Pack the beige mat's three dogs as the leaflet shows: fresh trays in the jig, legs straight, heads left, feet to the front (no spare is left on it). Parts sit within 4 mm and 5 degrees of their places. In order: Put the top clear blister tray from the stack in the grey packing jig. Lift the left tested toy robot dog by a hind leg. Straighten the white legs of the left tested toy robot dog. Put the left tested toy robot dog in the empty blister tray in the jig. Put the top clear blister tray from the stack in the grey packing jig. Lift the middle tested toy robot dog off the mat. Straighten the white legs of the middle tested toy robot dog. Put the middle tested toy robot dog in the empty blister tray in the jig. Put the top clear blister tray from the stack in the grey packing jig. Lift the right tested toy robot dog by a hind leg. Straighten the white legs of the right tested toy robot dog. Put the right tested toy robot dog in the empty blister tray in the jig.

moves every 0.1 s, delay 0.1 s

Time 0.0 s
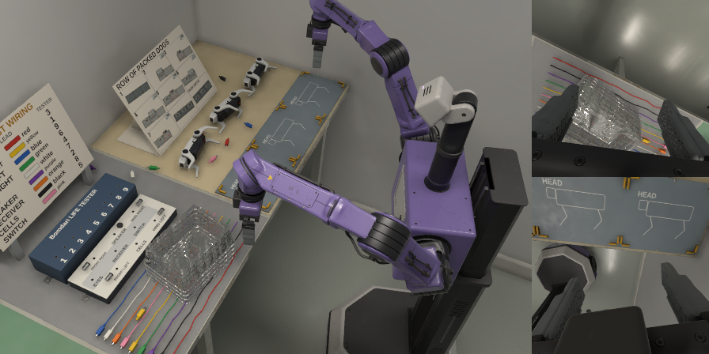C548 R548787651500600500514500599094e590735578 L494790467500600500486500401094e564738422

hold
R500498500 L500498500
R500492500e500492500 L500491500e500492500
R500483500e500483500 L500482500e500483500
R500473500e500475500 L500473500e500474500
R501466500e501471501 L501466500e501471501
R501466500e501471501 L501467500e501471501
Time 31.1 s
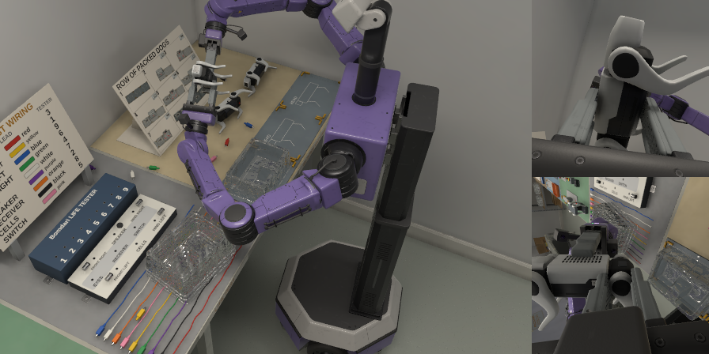C548 R456768599486560421495579561027e544741668 L456761586516439578598497478052e485787468

hold
R500501500
hold
hold
R500501500501500500500 L501500500500500500500
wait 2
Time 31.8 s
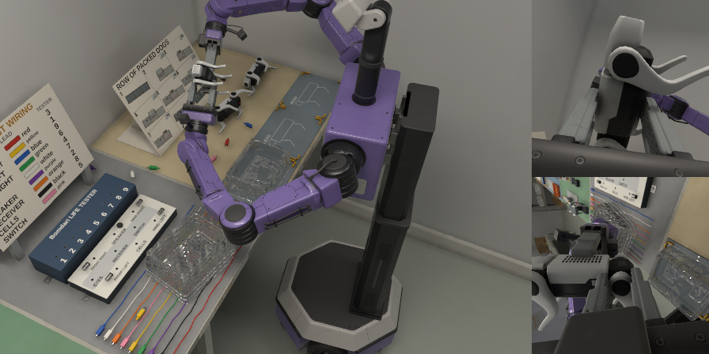C548 R457768599486560421495579561027e544741668 L456761586515439578598497478051e485787468

hold
hold
L500499500500500500517
hold
hold
L500500500
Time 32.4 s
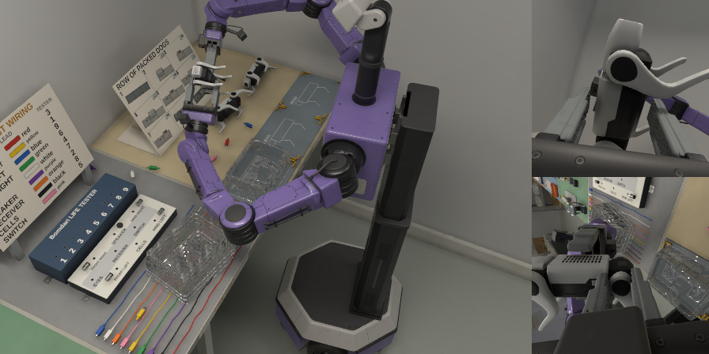C548 R456768599486561422495578562027e544741668 L456761586515439578598497478068e485787468

R502498501 L500503497
R505495508501500500500 L497513483
R509495514504501499500 L495524467498500503500
R516505510509502498500 L495534451491497512500
R523519500514504497500 L498537441483493524494
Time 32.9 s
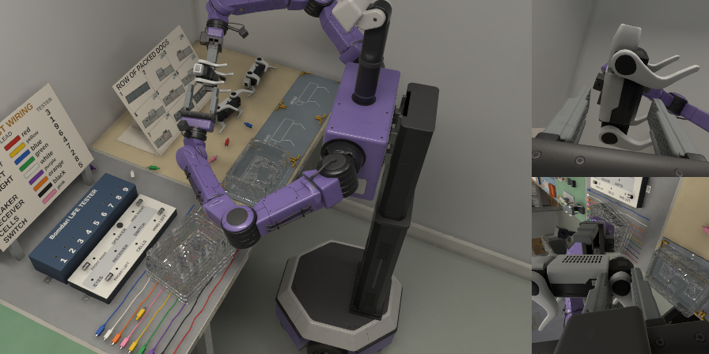C548 R458767602485563424496577564027e545741669 L455766580516440579598498479068e487788465

R528532491518505497500 L501538437474489536500
R531538487521505497500 L503537434468488545500
R531539487521505496500 L503536434464490550500
R531539488521505496500e509479489 L503536433463495553500
R530538489520505496500e506479486 L502537431462501554500
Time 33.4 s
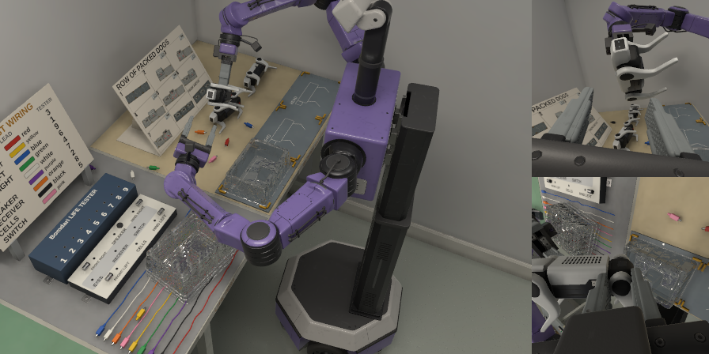C548 R469780599484581444504558582027e552733668 L455781555524485596589543485062e499777445

R529537489520505496500e503478483 L501537429462506553500
R528535489519505495500 L500537427462512552500
R528534489519505495500 L500536426462518550500
R528534489518505495500 L500535424461524548500
R528533489518505495500 L500534423460529544500
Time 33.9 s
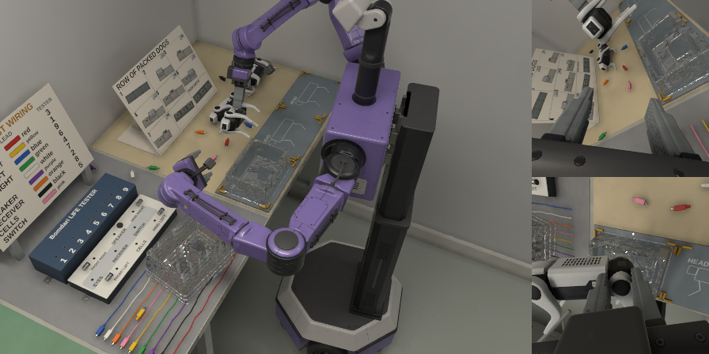C548 R481796594487594470514532594027e553724661 L456796526521551584537575445062e514770434

R528533490518505495500 L500533422459534540500
R528534490518505495500 L500531421458537535500
R527537490517504495500e486485457 L499529421458540530500
R525539491515504495500e483491458 L499526424459539525500
R517537493510503496500e482498468 L498521435464535519500
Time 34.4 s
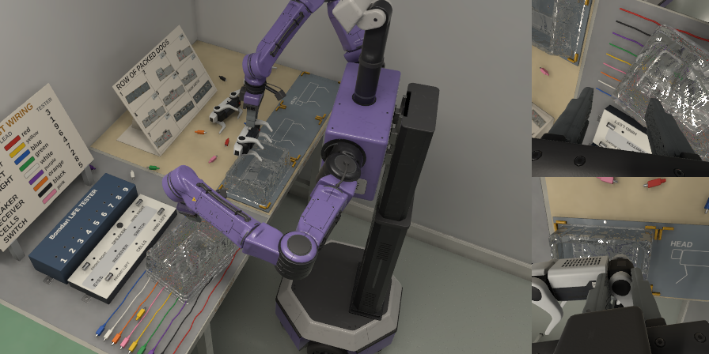C548 R492810589493600495522506597027e550715644 L456809495510594534468535412062e519770431

R510533497e484503479 L498515450471527514500
R504521499e489504491 L499508470481517508500
R501511500500500500500e495503498
L500501496
R500500500
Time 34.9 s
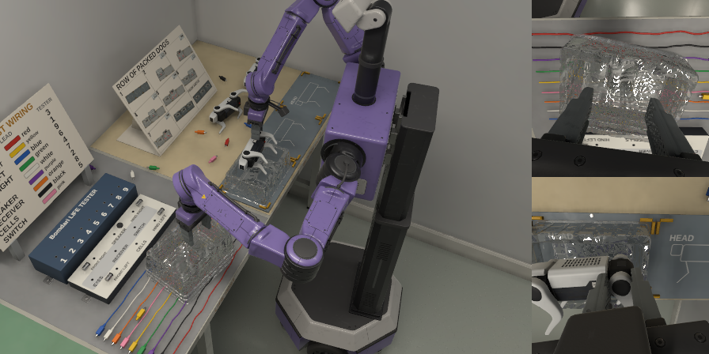C548 R495821588496600502524499597027e544715635 L455814479500600501440501420062e523771430

hold
hold
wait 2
R500498500 L500500501
hold
hold
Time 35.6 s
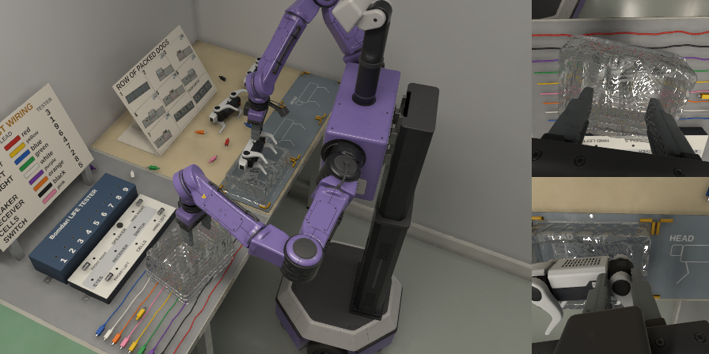C548 R495821588496600502524499597027e544715635 L455814479500600501440500420062e523771430

hold
R501501500 L500502500
R501508499499505501500 L500514499500501500500
R501516499499509501500 L500527498
R501525499498509501500 L500537497499502500500
R501529499 L500540498
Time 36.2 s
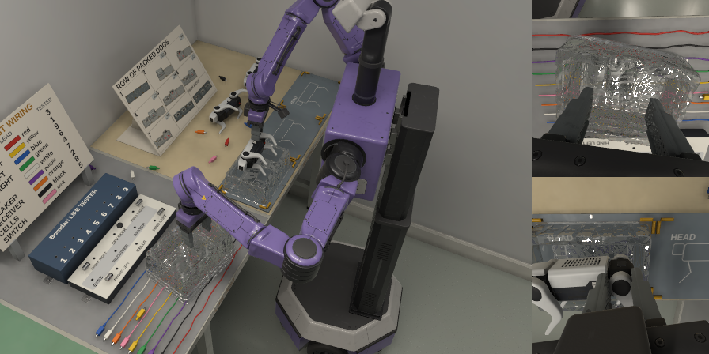C548 R495822588495600502528499596027e543715634 L455818479500600501439501421062e523771430

R501534499 L500539499
R500535500e480512488 L500535500
R500529500e483511490 L501524500
R500521500e488509493 L500513500500500501460
R501514500e493506495 L500505500500500501460
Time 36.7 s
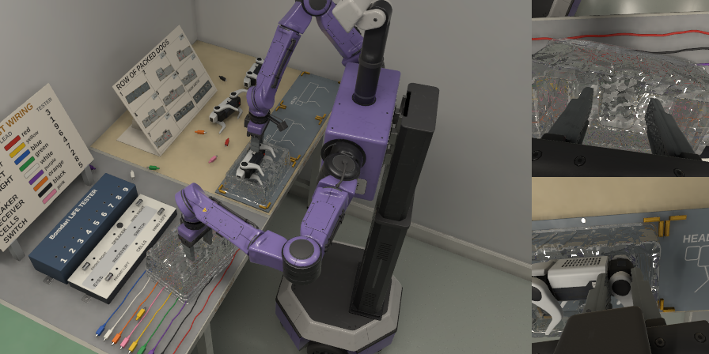C548 R495836588495600501533500595027e536719629 L455833478500600500438500421062e523772430

R501510500e495505496 L500501500500500501460
Re497503498 L501501500500500500490
R500503500500499500500 L500500500500500500490
R500501500500494500500 L500501500500500500490
R500500500501489500500
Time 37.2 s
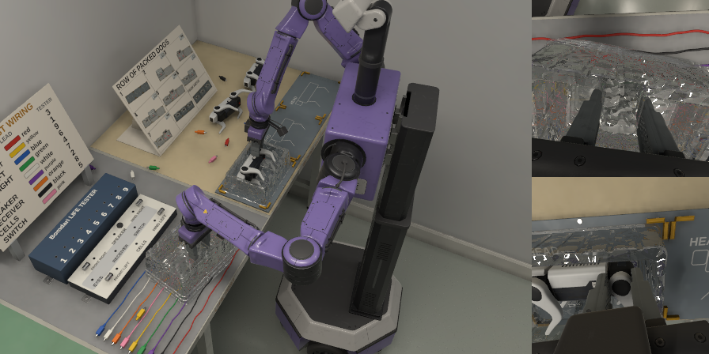C548 R495840588495600501532501595027e534721627 L455834478500600500438500421042e523773430

R500500500501489500500
hold
R499500500500499500500
R499500500500503500500
hold
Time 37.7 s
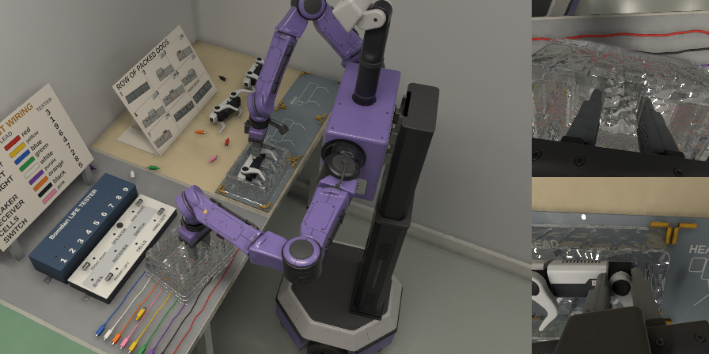C548 R495840588495600501522500598027e533721629 L455834478500600500438500421042e523773430

R500500500500503501500 L500500500
hold
hold
hold
hold
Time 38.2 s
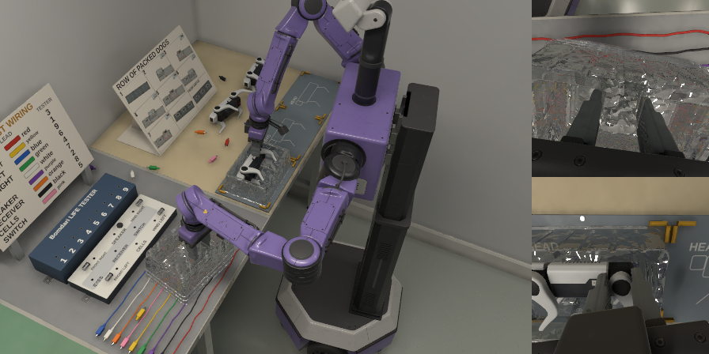C548 R495840588495600501526500597027e534721628 L455834478500600500438500421042e523773430

hold
hold
R500501500
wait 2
R500501500500500500515 L500483500
R500497500 L500465500
R499479499 L500447502
R497459501500498500500e520488520 L503444507500499500500
R486447508500486500500e520493535 L509454526500497500500
R472449518501472499530e511507545 L517468546500494500500
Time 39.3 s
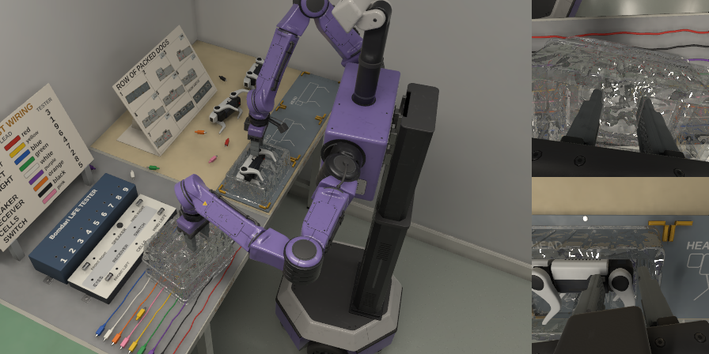C548 R495835587495600501525500597042e536719630 L455821479500600500438500421042e523772430

R452465529501454498500e494526548 L523485564500492499500
R437482538502442497500e481542545 L525496573500491499500e467492517
R429495543502434497500e473553537 L526502576500491499500e463493521
R426500545502432497500e471556527 L528505576501491499500
R428501544502432498500e471555516 L530504576501490500500
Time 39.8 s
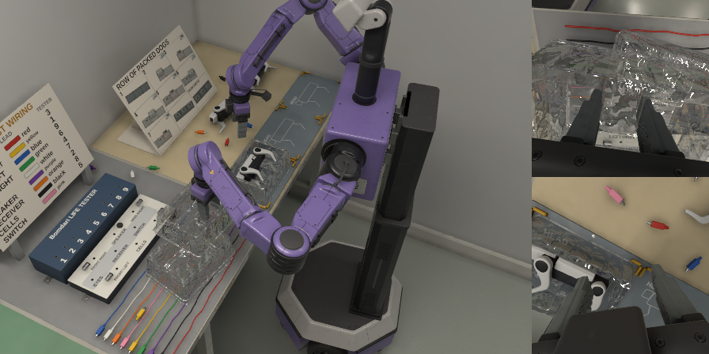C548 R477821598497600500466499594072e535728648 L463813502500600499447499415042e513768435

R431501543501434498500e472552505 L532504575501490500500
R442502537501443499500e476544498 L533504575501490500500
R454502530501455499500e480535493 L533504575501490500500
R471502518501472500500 L534504575501490500500
L536504574501490500500e461485564
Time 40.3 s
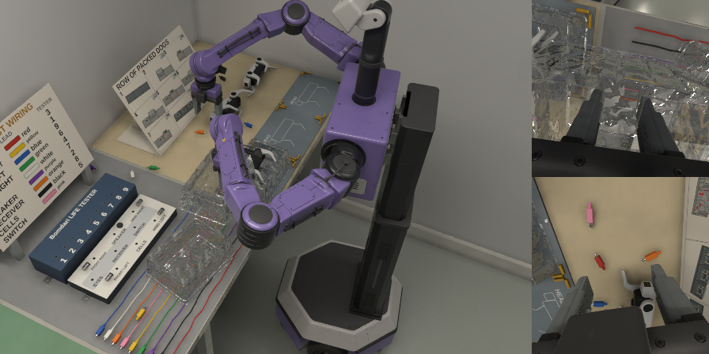C548 R451821614500600499406500535072e525748650 L476815532500600499459499409042e495763450

L538504573501491500500e466486567
L539504572501491500500e472486571
L540504572501491500500e479484576
L540504572501490500500e485486577
L541504571502490500500e492489577
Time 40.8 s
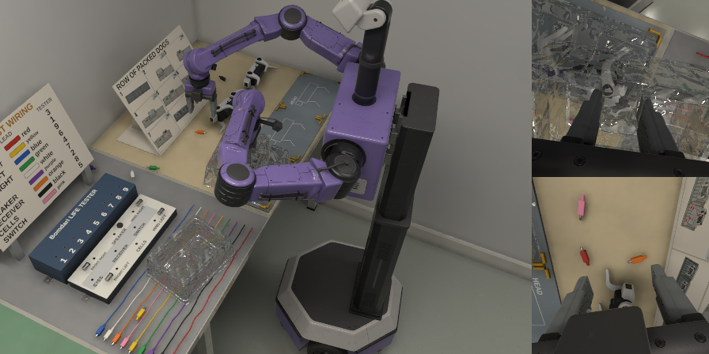C548 R447821616500600500403500524072e523751649 L491817561500600499472499404042e482756478

L542504571502490500500e499491578
L544504570502490500500e506492578
L543504569501490500500e513493578
L539504562501491500500e516496568
L533503552501493500500e517499556
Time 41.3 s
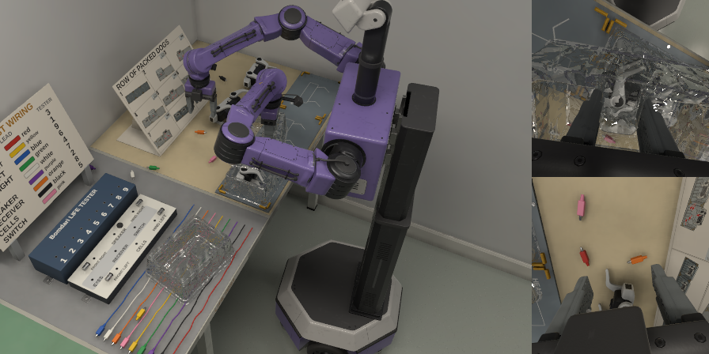C548 R447821616500600500403500524072e523751649 L508818589500600499485499401042e482752511

L522502534e512500534
hold
hold
hold
R500500500
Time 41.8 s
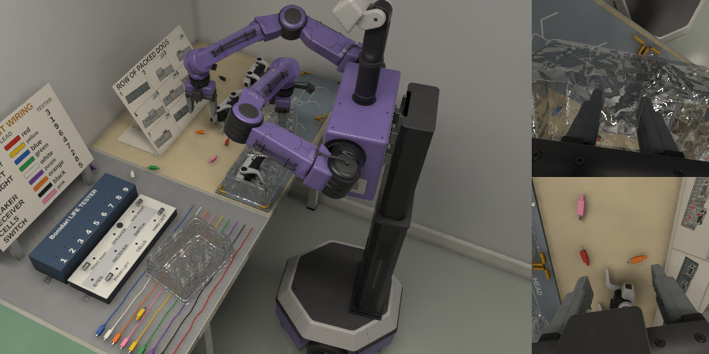C548 R447821616500600500403500524072e523751649 L517819603500600500491500400042e487751525

hold
hold
B500500499
L500500500 B501500491
B504500475
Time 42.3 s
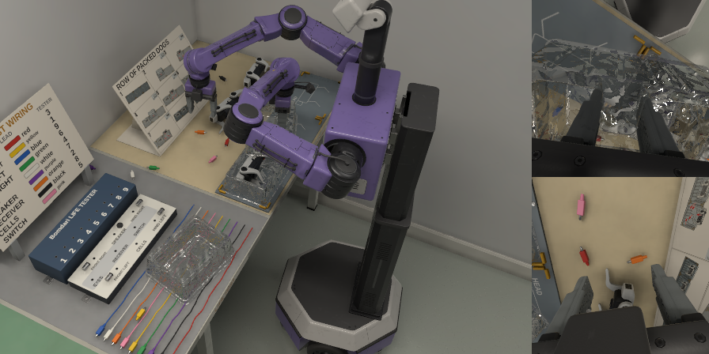C548 R447821616500600500403500524072e523751650 L517819603500600500491500400042e487751525

R500500501 L501500501 B507500456
R500500503 B509500441
R501500504 B510499432
L501500502 B511499428
B511499430
